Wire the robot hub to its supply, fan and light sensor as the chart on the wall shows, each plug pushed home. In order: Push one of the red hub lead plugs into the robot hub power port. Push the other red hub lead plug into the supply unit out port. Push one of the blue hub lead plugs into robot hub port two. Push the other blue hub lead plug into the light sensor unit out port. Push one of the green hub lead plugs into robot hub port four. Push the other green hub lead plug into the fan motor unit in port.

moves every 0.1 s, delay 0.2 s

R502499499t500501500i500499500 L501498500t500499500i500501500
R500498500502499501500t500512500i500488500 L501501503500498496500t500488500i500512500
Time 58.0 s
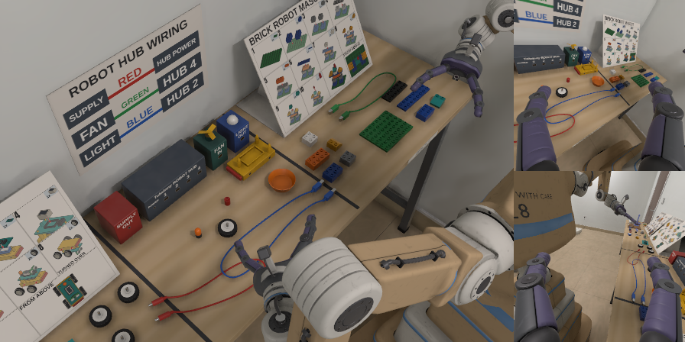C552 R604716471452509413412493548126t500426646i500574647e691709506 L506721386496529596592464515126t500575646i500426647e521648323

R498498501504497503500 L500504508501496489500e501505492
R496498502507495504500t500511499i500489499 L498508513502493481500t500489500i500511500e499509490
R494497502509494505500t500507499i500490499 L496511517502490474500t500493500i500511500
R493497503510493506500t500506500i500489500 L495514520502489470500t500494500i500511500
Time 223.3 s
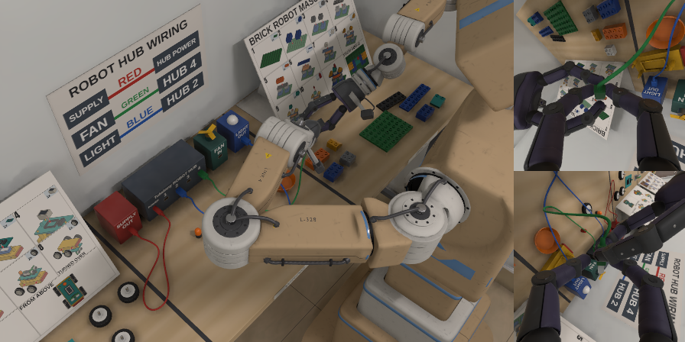C552 R528735468423553465450415482029t500477646i500523646e615688537 L527735463521568571420553473008t500513645i500488646e489686365

hold
R504496501
R509493504
R515490508 L502497500
R520490513 L502494501
R523492519502501498500 L503487503
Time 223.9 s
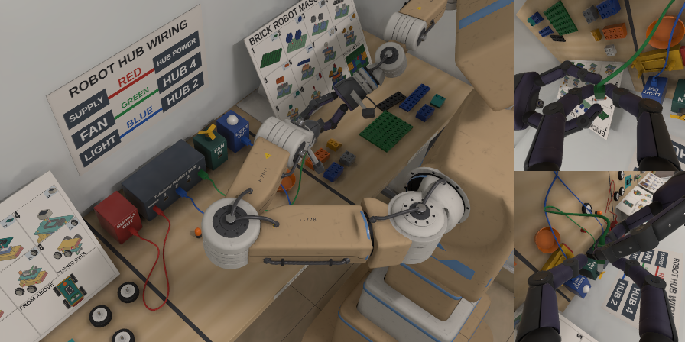C552 R530734469423553465450415481031t500476646i500523646e618686539 L527735463521568571420553473008t500513645i500488646e489686365

R523498526506503493500 L503477505e501482506
R521504531508504489500 L504469507e501478508
R520509535509505487500 L504465508e503477512
R520511537509505487500 L504463508
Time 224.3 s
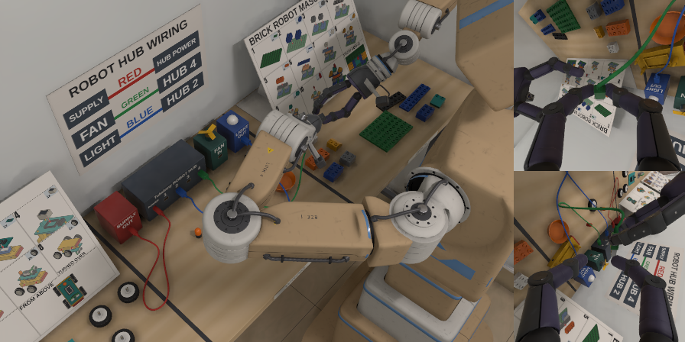C552 R539732478426559469445420479031t500476646i500523646e626680542 L528728465521568571420553473008t500513645i500488646e489680367

R520511538510505488500 L504461508
R520511538510505487500e509484500 L505461509
R519511537509505487500e505486498 L505461509
R518511535509505488500e503489498 L505465510
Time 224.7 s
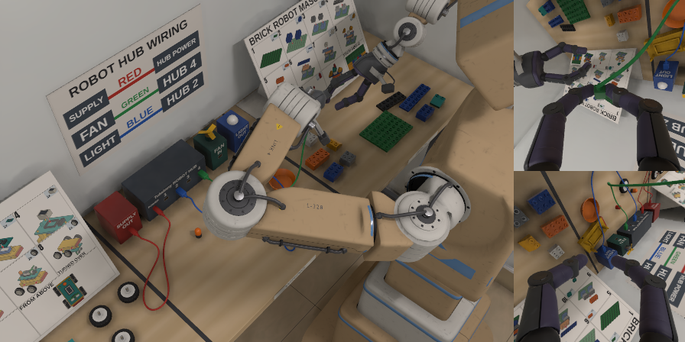C552 R549738496437576484428436473031t500476646i500523646e631673543 L529711469521568571420553473008t500513645i500488646e491670371

R518510533509504488500e500491497 L507472513
R516508528508504490500e499491497 L511486517
R513507524506503492500 L515499524
R511506520505503494500 L517511528
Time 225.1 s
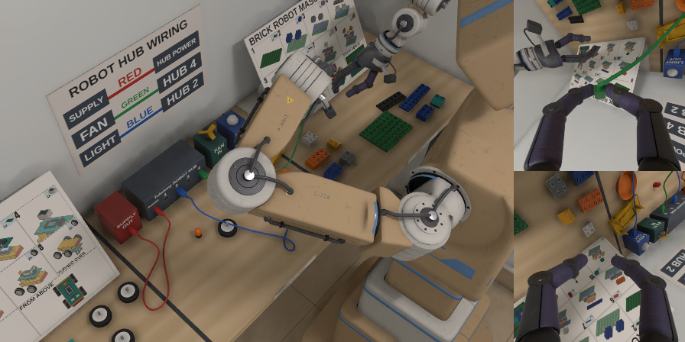C552 R555743509449586496418450471031t500476646i500523646e633669543 L531701473521568570420553473008t500513645i500488646e494663377

R510505517505502494500 L519518531
R509504516505502494500 L520521532
R508504515504502494500 L520523531
R508503513504502495500 L517524528e509511531
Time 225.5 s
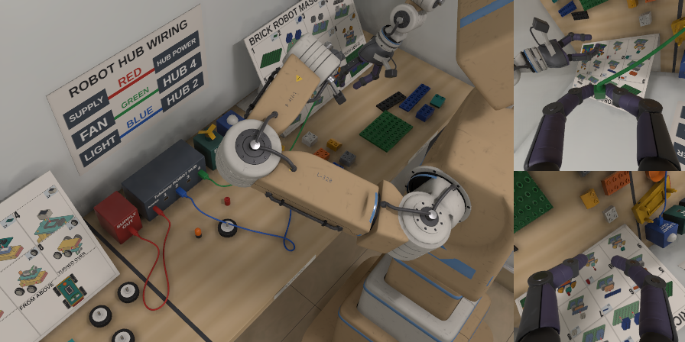C552 R560746517457590504413460471031t500476646i500523646e633668542 L539706486521568570420553473008t500513645i500488646e497665392

R507502510503502497500 L512526522
R504501506502501498500 L507529514500499501500
R502500502 L502532506
L498533501500499501500
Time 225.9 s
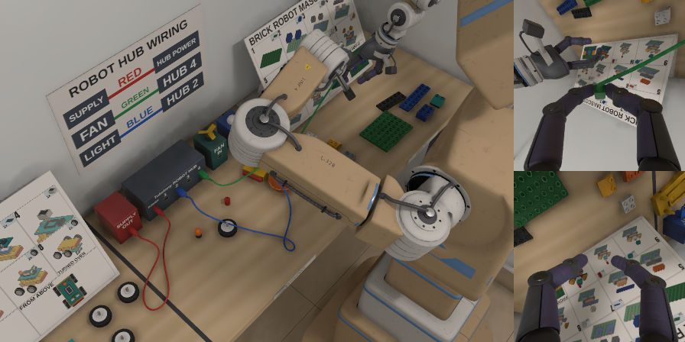C552 R563748523463592509410466472031t500476646i500523646e633668542 L545717497521568570420553472008t500513645i500488646e500670403

L495534499500499501500
L493531496500498502500
L487526492499497503500
L480519486497495505500
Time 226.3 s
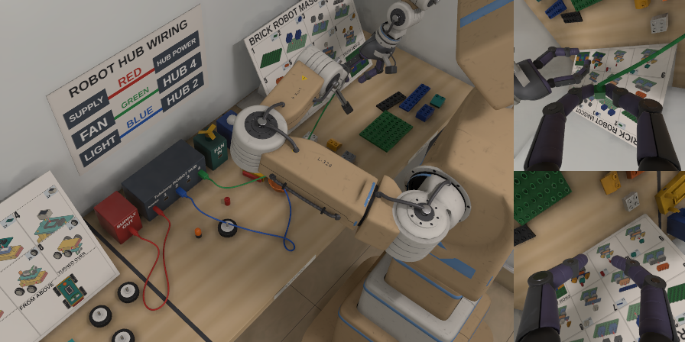C552 R563748523464593509410467472031t500476646i500523646e633667542 L544731498519569570419551471008t500513645i500488646e499679405

L471511479495492507500e496492490
L464506474494491509500
L461503473493490510500
L460504473493490510500
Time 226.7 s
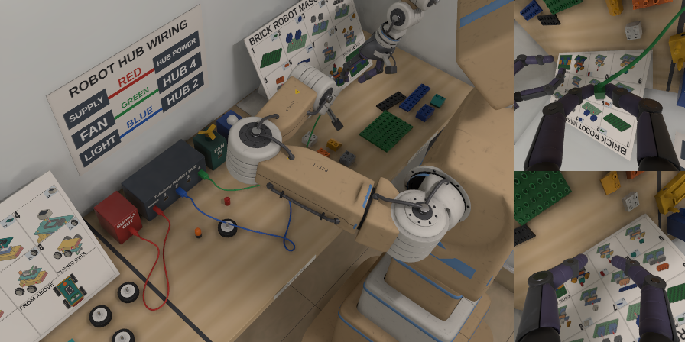C552 R563748523464593509410467472031t500476646i500523646e633667542 L533739492507573568418543462008t500513645i500488646e497678400

L463506475493490509500
L465510477493491509500
L468513480494491509500
L471516483494491509500e502498504
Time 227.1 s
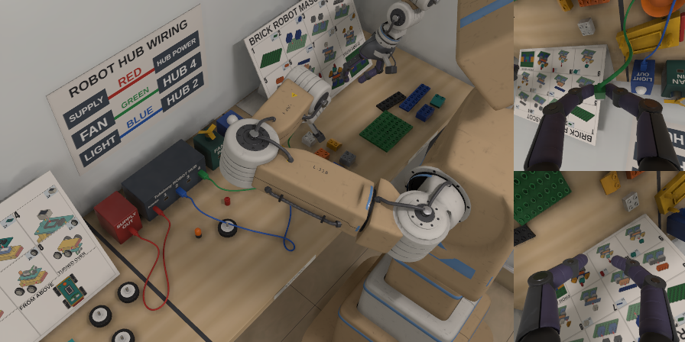C552 R563748523464593509410467472031t500476646i500523646e633668542 L516742482488579560420528447008t500513645i500488646e495675396

L472518485494491509500
R501499499 L473517486494492509500
L474518485495492509500
L475516486495492508500
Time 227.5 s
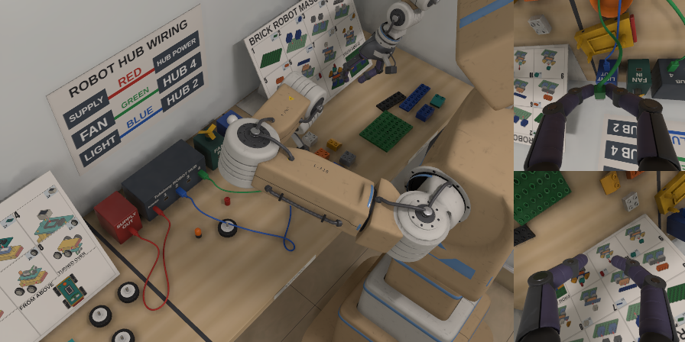C552 R563748523464593509410467472031t500476646i500523646e633668542 L503749475471581551425513436008t500513645i500488646e496675397

L480513488496493507500
L486509491497495505500
hold
hold
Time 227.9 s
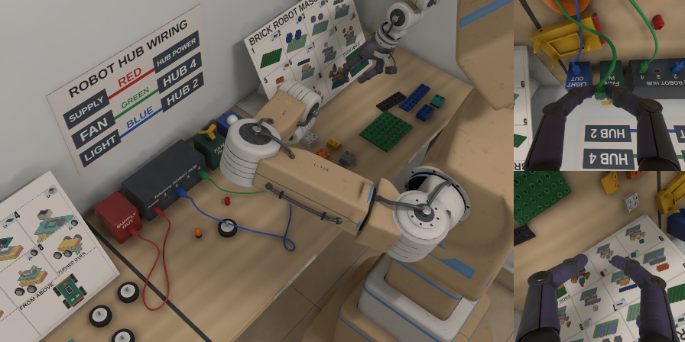C552 R563748523464593509410467472031t500476646i500523646e633668542 L493756470458580542431501428008t500513645i500488646e496678400

hold
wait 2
R500499498 L500499499
hold
hold
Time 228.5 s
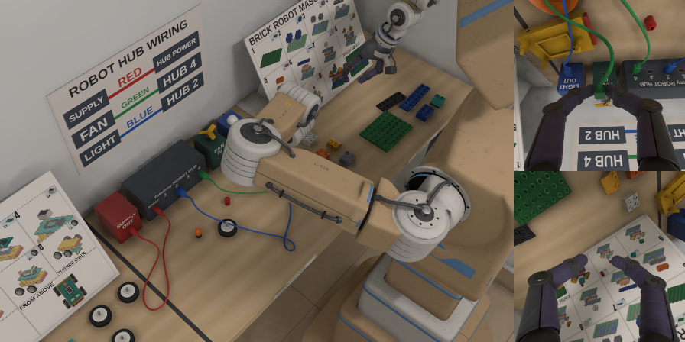C552 R563748523464593509410467472031t500476646i500523646e633668542 L492757469456580541432500427008t500513645i500488646e496678400

hold
R501498499 L498504499501500501500
L494511501
L490518502501500501500
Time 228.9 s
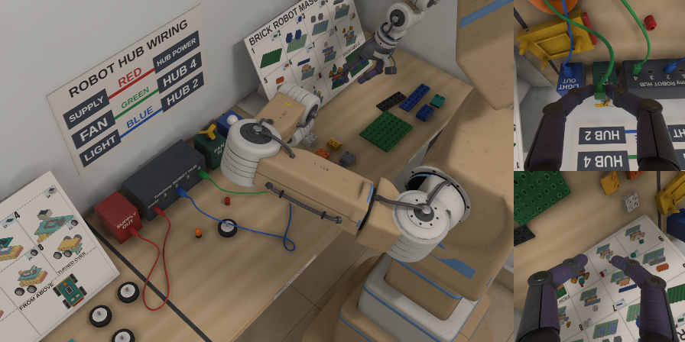C552 R563748523464593509410467472031t500476646i500523646e633668542 L491758470456580541432500427008t500513645i500488646e496679400

L488521503502500502500
L489523502502499502500
L491523501502499502500
L495523502e500515502
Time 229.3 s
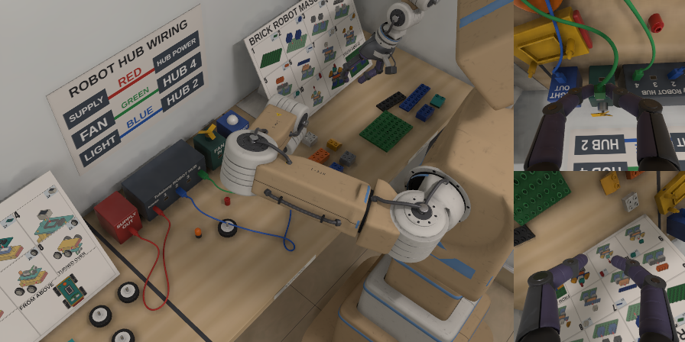C552 R563748523464593509410467472031t500476646i500523646e633668542 L486768471454578542432500426008t500513645i500488646e495686399

L497521501
L499516500
L501513499
L501506500
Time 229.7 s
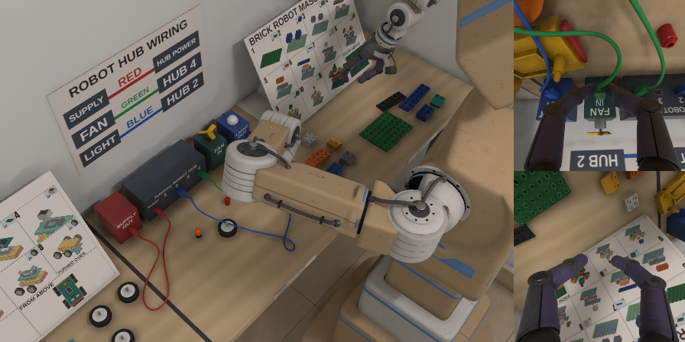C552 R563748523464593509410467472031t500476646i500523646e633667542 L484776472453577543433500426008t500513645i500488646e496692400

hold
hold
hold
L498498501500501499500
L495497504499501499500
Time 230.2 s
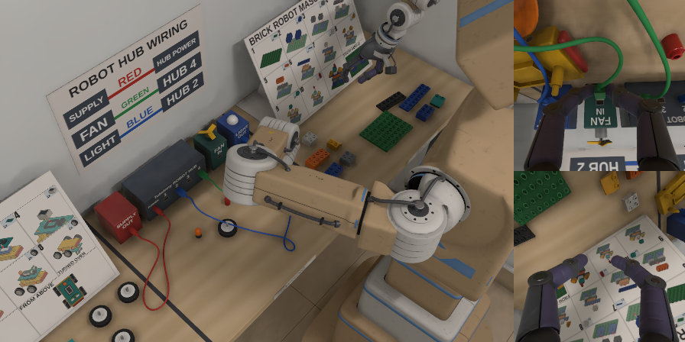C552 R563748523464593509410467472031t500476646i500523646e633667542 L484778472453577543432500426008t500513645i500488646e496693400

L493497506498500499500
L494497507498501498500
L494497506
L494497504
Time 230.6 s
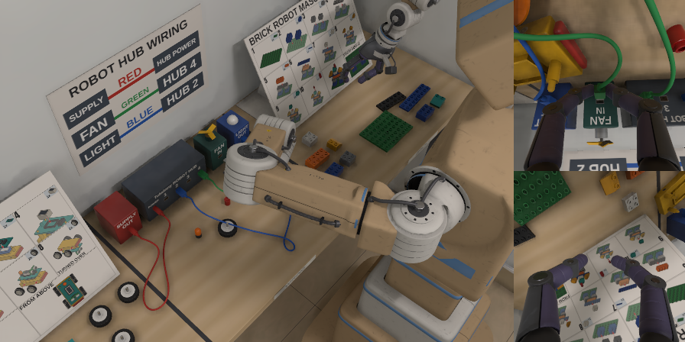C552 R563748523464593509410467472031t500476646i500523646e633667542 L482778475455579542432500427008t500513645i500488646e496693401

L495498504
L497499504
L497499503
L497498502
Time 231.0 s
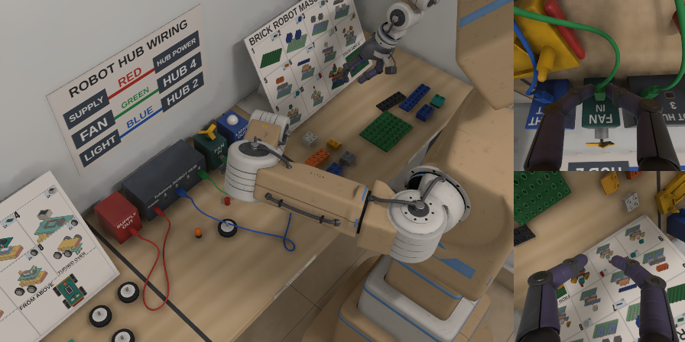C552 R563748523464593509410467472031t500476646i500523646e633667542 L479777477456580542431500427008t500513645i500488646e497693402

hold
hold
hold
L497498502
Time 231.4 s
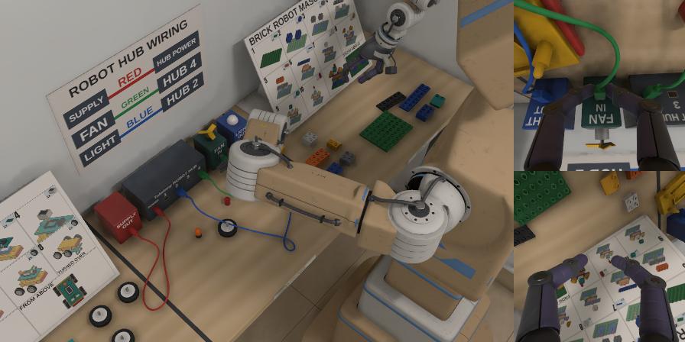C552 R563748523464593509410467472031t500476646i500523646e633667542 L479777477456580542431500428008t500513645i500488646e497693402

L495498504
L495498504
L495497504500499501500
L494497505
L494497505
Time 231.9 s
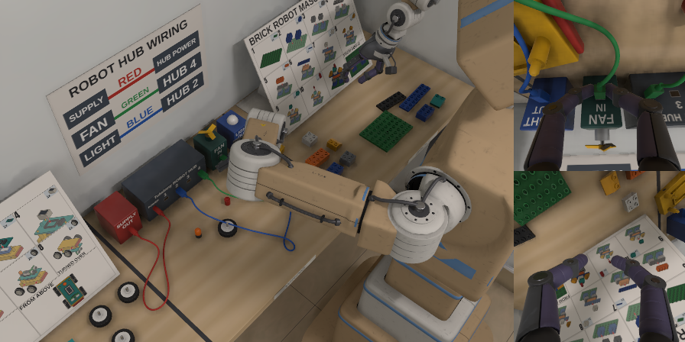C552 R563748523464593509410467472031t500476646i500523646e633667542 L478778478456580541431500428008t500513645i500488646e497693403

hold
L496497502
hold
hold
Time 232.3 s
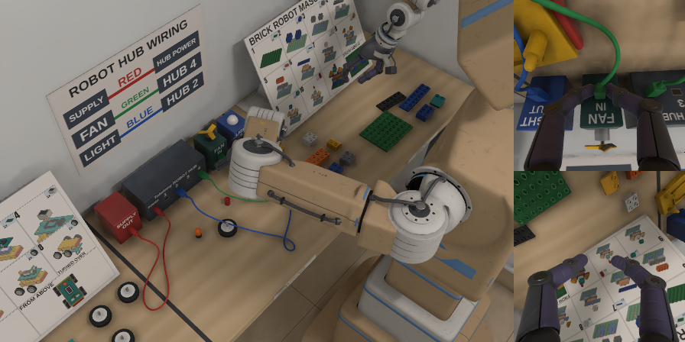C552 R563748523464593509410467472031t500476646i500523646e633668542 L477778479456580541431499427008t500513645i500488646e498693404

L498497501
L500497499
L501497498
L502497497
hold
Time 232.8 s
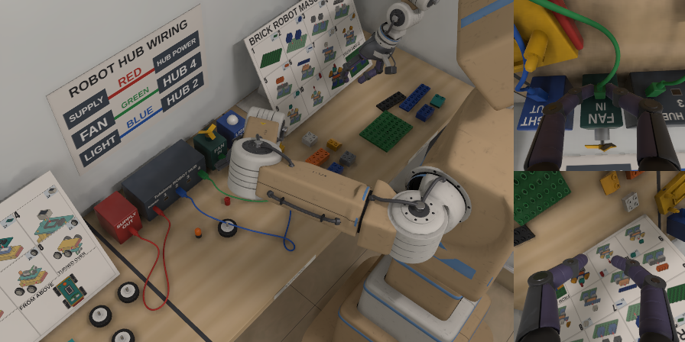C552 R563748523464593509410467472031t500476646i500523646e633668542 L477778479456580541432499427008t500513645i500488646e497693403

hold
Rt500504500i500496500 Lt500482491i500527486
Lt500494498i500510497
Rt500504500 Lt500501500i500499500
Rt500504500i500496500 Lt500503500i500497500
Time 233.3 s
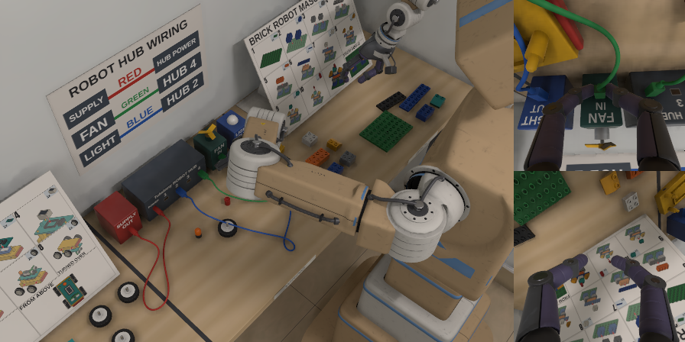C552 R563748523464593509410467472025t500479646i500521646e633667542 L478777479455579541432499427009t500514645i500488646e497693403

Rt500504500i500496500 Lt500505499i500496499
Rt500504500 Lt500509500i500491499
Rt500504500i500496500 Lt500507501i500491500
Rt500504500i500496500 Li500494500
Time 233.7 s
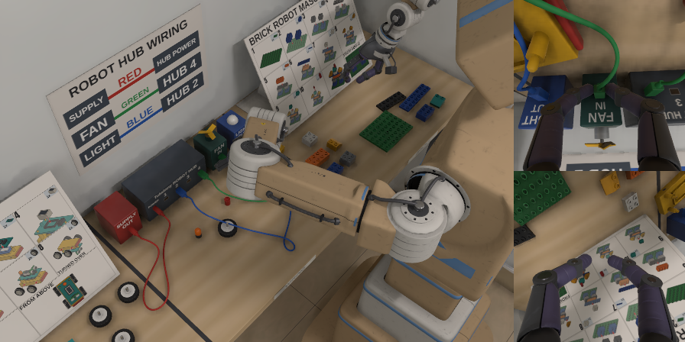C552 R563748523464593509410467472017t500484646i500517646e633667542 L478777478455579541432499427019t500519645i500483646e497693403

Rt500504500 Li500497501
Rt500504500i500496500
Rt500504500i500496500
Rt500504500i500496500
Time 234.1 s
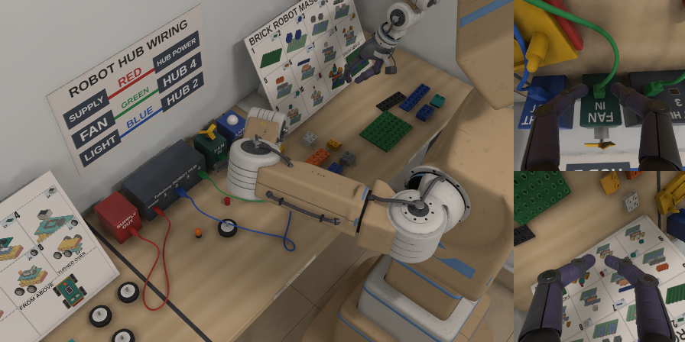C552 R563748523464593509410467472009t500488646i500514646e633667542 L478777478455579541432499427030t500524646i500477646e497693403

Rt500504500i500496500
Rt500504500i500496500
Rt500503500i500496500
Ri500496500
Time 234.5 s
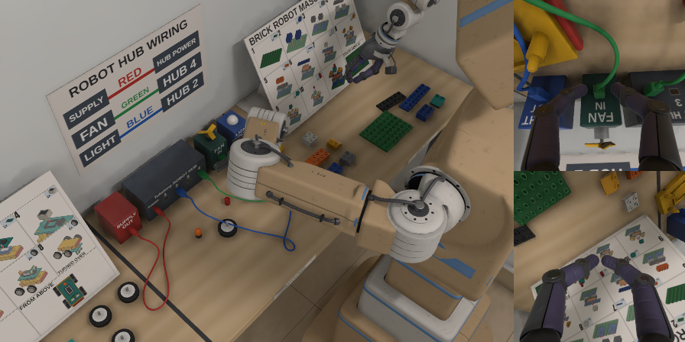C552 R563748523464593509410467472000t500493646i500509646e633667542 L478777479455579541432499427030t500524646i500476647e497693403

Rt500503499i500496498 L501497499
Rt500505498i500493497 L502491498
Rt500504498i500495497 L502483496e499488499
R501499499i500495498 L502476495
R502500499501499499500 L503472494
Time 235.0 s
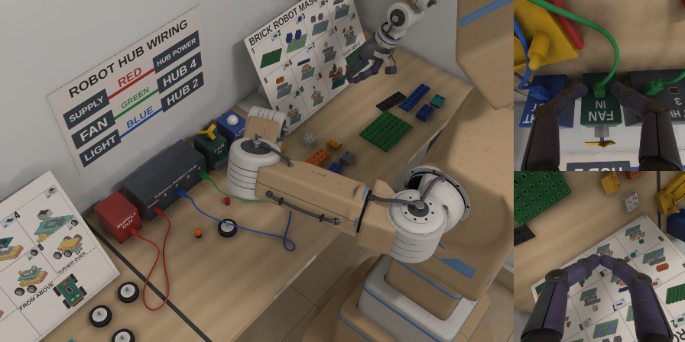C552 R563748523464593509410467472000t500494646i500507646e633667542 L478775478455579541432499427030t500524646i500476647e497691402

R504502500504492496500 L504474493500501499500
R505505501508484492500 L504477492499503499500
R507507501511477488500t500503499 L505482491499504500500
R509509501512473486500i500496498 L505485491500505500500
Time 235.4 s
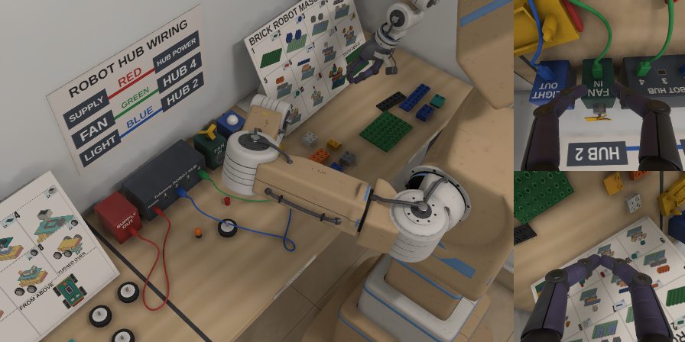C552 R564749524467594510411472464000t500495646i500507646e631667541 L479765476456580542431500428030t500524646i500477647e495684399

R510510502511471484500e479495489 L506487490500505499500
R510510502510472484500e479495488 L506488490499505499500
R510510503509471484500e478497487 L506488490499505500500
R510511503507470483500t500502499e478498487 L506487490500505500500
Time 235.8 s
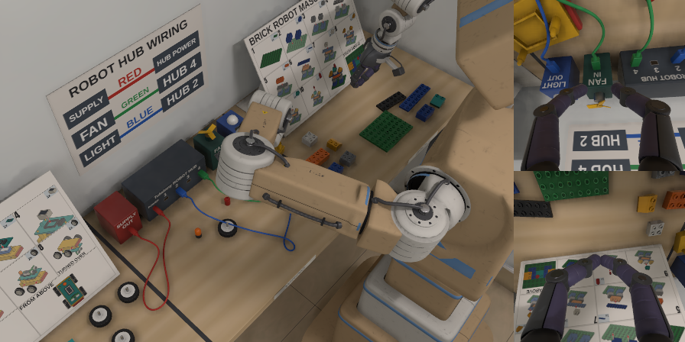C552 R568754525482597515429498429000t500495646i500508646e623665537 L481759472460580544426500433030t500524646i500477647e493680393

R511511503506470482500e478501487 L507487490500505499500
R510510502504471483500e479502487 L507487490499504499500
R511511502503470482500 L507487490499505500500
R510511503502471482500 L506487491500505500500
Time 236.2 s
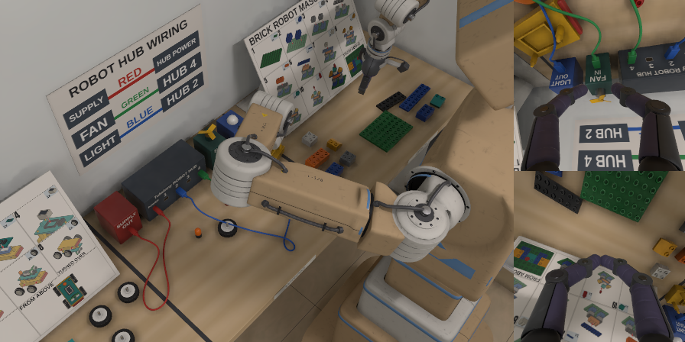C552 R573759526501598520473520406000t500494646i500508646e614665532 L484754468464581547421500439030t500524646i500477647e492677388

R510511503500471481500 L506488491500505500500
R510511502499471481500 L506488490500505499500
R511511502497471481500 L506487490500504499500
R511512503496472481500 L507487491500505500500e500492488
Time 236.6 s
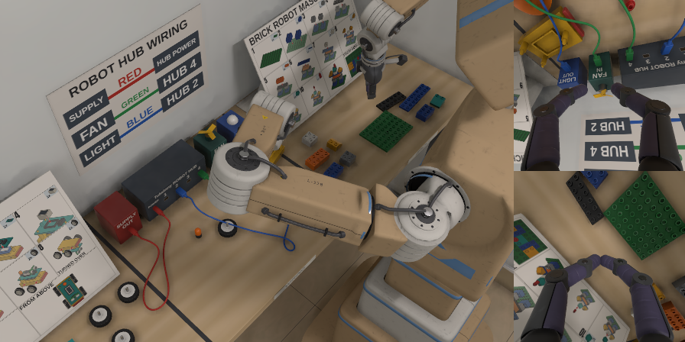C552 R577764528516596523514521403000t500494646i500508646e605667526 L486750464467581549417500444030t500524646i500477647e491674381

R510513504496474482500 L507488491499505500500
R510516504495477483500 L506487491499505500500
R510521504497485489500 L506487491500505500500
R509524505499494496500 L507488492500505500500
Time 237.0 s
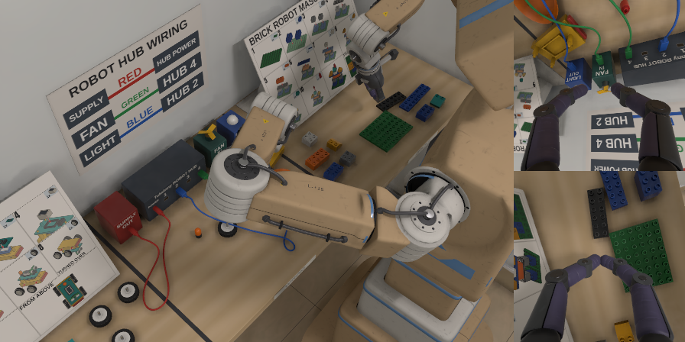C552 R581770529532591527555506416000t500494646i500508646e598672520 L488745461471581551413500450030t500524646i500477647e491671376

R508524505 L506490494
R507521504 L504492496500502500500
R506516503i500496499 L503495497
R504510502
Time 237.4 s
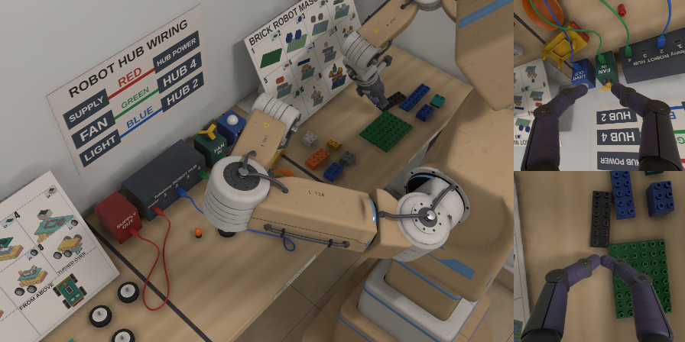C552 R584780531536589528562500422000t500494646i500508646e596680521 L490741458473581552411500455030t500524646i500477647e491670372

R502505500
hold
R501499500
hold
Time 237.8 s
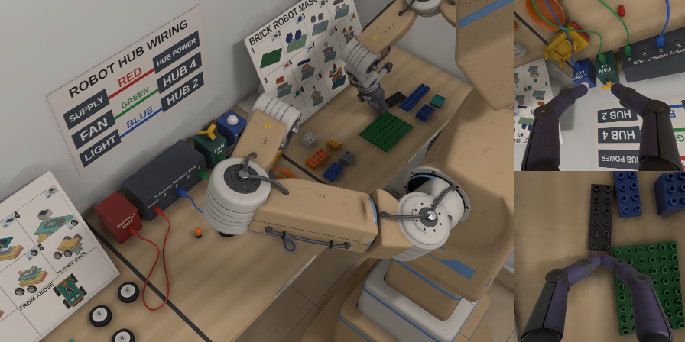C552 R585784532536589528562500422000t500494646i500508647e596682521 L490740457474581553410500456030t500524646i500477647e491669371

Ri500497498
hold
R502498500 L502499500
L502499501
R502499500
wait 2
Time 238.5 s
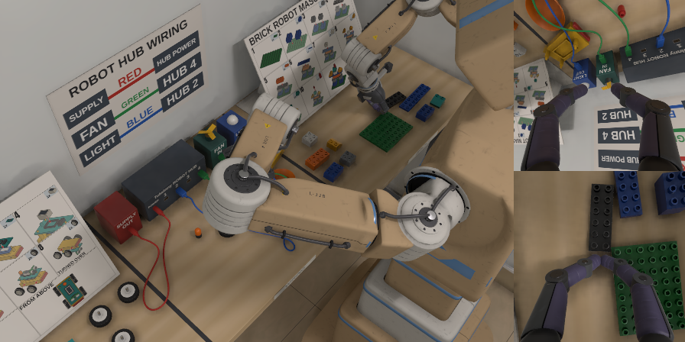C552 R585784532535589528562500422000t500494646i500508646e596682521 L490740457474581553410500456030t500524646i500477647e491670371

hold
R503499502500499500500
R505499504
R506499505500498500500
R507499506500497500500
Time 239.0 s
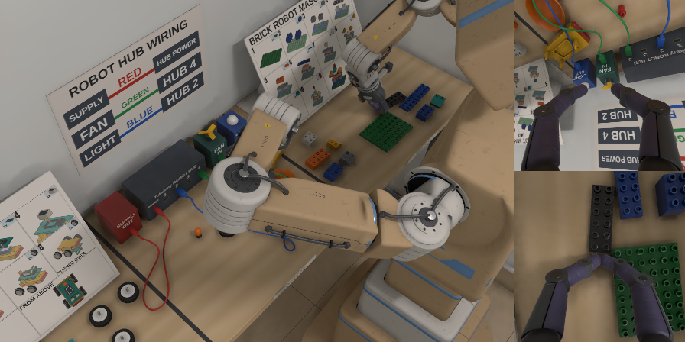C552 R586784533535589528563500422000t500494646i500508646e597682522 L490740457474581553410500456030t500524646i500477647e491670371

R508499507500497500500
R509499507500497500500e504495505
R509499507500497500500t500506497i500490496
R508499507500497500500t500515492i500477488
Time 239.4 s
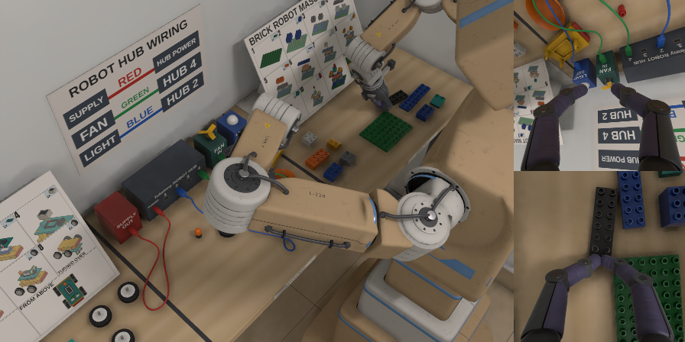C552 R589784536534589530566500425000t500494646i500508646e599681524 L490740457474581553410500456030t500524646i500477647e491669371

R507499507500497500500t500523485i500466477
R507499507500497500500t500523485e507503508
R507499506500497500500i500467478e507504508
R506499504500498500500t500522486e506503507
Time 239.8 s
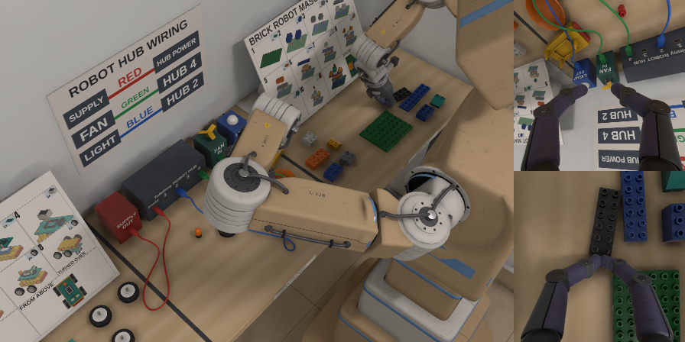C552 R591784539533589531569500428000t500496645i500506645e601680526 L490740457474581553410500456030t500524646i500477647e491670371

R503499502t500523486
hold
hold
Rt500517491i500474485
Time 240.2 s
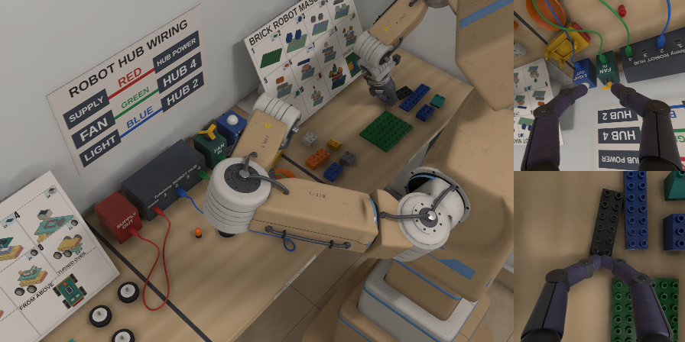C552 R592784540532589532571500429000t500496645i500506645e603681528 L490740457474581553410500456030t500524646i500477647e491670371

R501497499t500513493i500479489 L502498499t500506500i500494500
R499489497t500502496i500491494 L504498498t500515500i500485500
R497479494501500501500t500483500i500513500 L507497497499501499500
R494468490502502504500t500470501i500528502 L511497495498501499500
R492460486502505508500i500530503 L515496492497501499500
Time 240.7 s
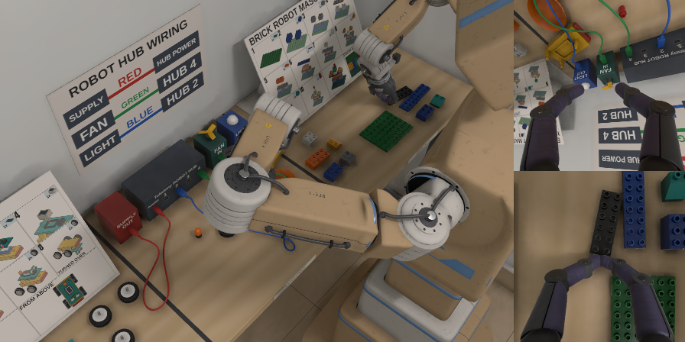C552 R592780539532589532571500429000t500492644i500506644e603678528 L492740457475581552410500456053t500535646i500466647e491669371

R491455483504511517500t500482501i500521502 L520496491496501498500
R491453481505516525500t500494500e524456502 L523495490495501498500
R492454481504519529500i500502500e527455499 L524495489495501498500
R493457482502518527500 L523495489495502497500
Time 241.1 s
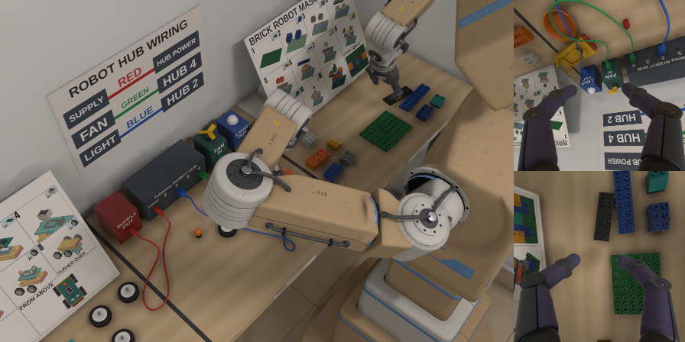C552 R587762532515593535557521421053t500465646i500534647e611662529 L499739453477584548410500457060t500538646i500462647e492666373

R493462484500516523500t500501500 L520496490495502497500
R494471488499512517500 L515497493496501498500
R496483493499507509500 L508498496
Ri500499499
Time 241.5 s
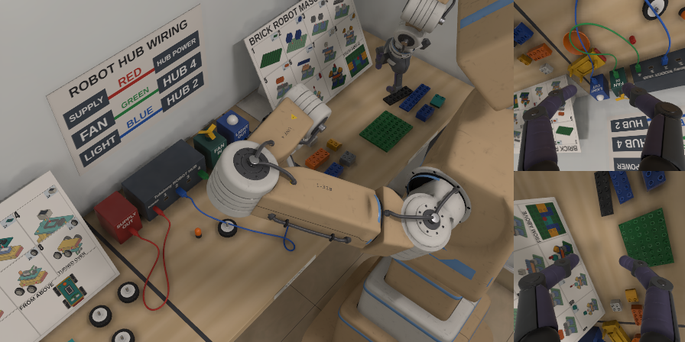C552 R583747526491593536529537412053t500465646i500535647e621650528 L507738449481588543409500459060t500538646i500462647e494662375

R501499499500500500500t500501500
hold
hold
hold
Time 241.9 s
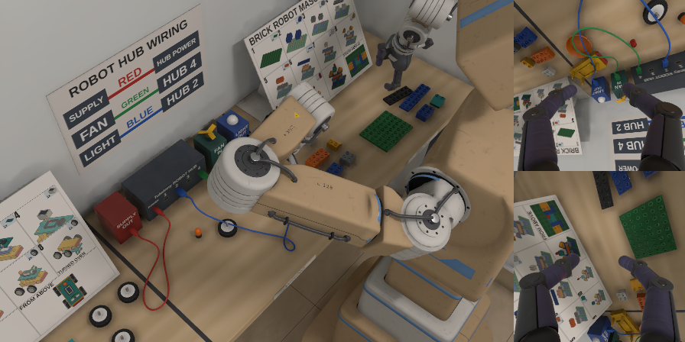C552 R582746525490593536526538411051t500466646i500533646e621649528 L507738448481588543409500459060t500538646i500462647e494662375

hold
hold
hold
hold
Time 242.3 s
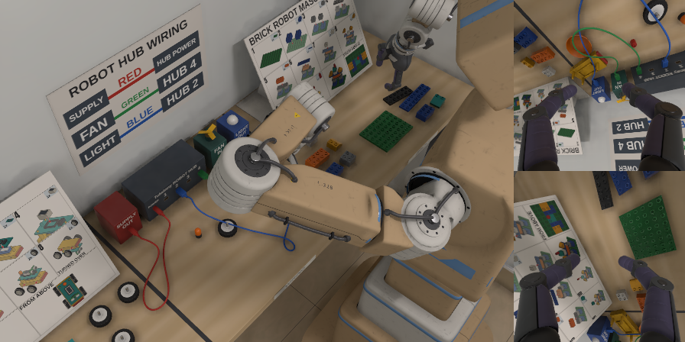C552 R583746525490593536526538411051t500466646i500533646e621649528 L507738448481588543409500459060t500538646i500462647e494662375

hold
hold
hold
